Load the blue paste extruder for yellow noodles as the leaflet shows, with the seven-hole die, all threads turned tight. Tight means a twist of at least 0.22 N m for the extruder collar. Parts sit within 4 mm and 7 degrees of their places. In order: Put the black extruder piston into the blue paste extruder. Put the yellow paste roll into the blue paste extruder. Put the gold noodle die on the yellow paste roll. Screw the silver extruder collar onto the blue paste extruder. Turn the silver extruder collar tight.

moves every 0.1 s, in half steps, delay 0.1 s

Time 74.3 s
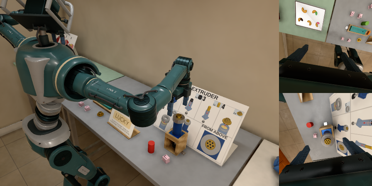C530 R547627439500600500570500571110e507589380 L375596572501600500571500430110e305556547

R411478490
R422494494
R443500494
R466502497
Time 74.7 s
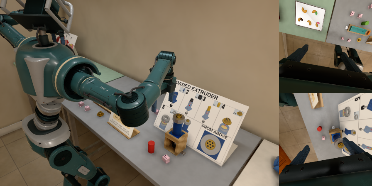C530 R529622438501600499570500571110e500582372 L375596572501600500571500430110e305556547

R485502498
hold
hold
hold
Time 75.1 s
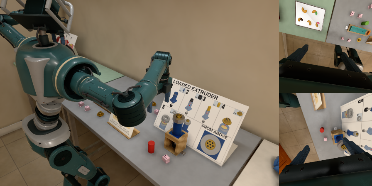C530 R526622437500600499570500571110e497581370 L375596572501600500571500430110e305556547

hold
hold
hold
hold
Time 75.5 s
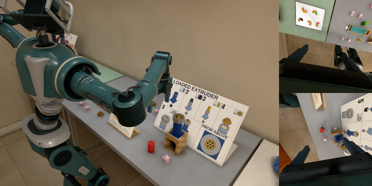C530 R526622437500600499570501571110e497581370 L375596572501600500571500430110e305556547

hold
hold
hold
hold
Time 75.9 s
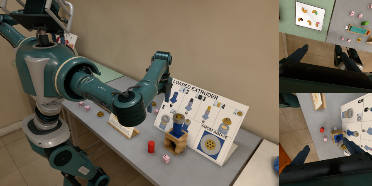C530 R526622437500600499570501571110e497581370 L375596572501600500571500430110e305556547

done
